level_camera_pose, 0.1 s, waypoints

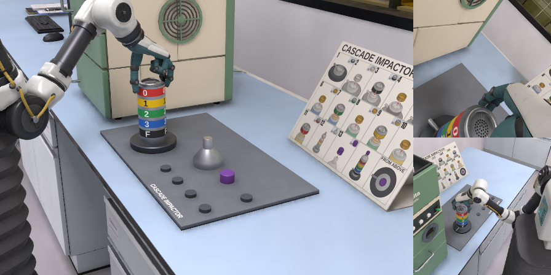R -141 404 1298, 0 100 0, 75 0 67, 74, tips 15 3 124, 24 91 125, 6 92 125, -10 42 56, -22 42 51. Base. Camera 581, 0 39 92, 100 0 0
R465601575500600500575500567074t500500500i500500500m500500500r500500500l500500500 B500500500

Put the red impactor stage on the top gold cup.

R465601575500600500575500566086t500493500i500506500m500505500r500499506l500498505
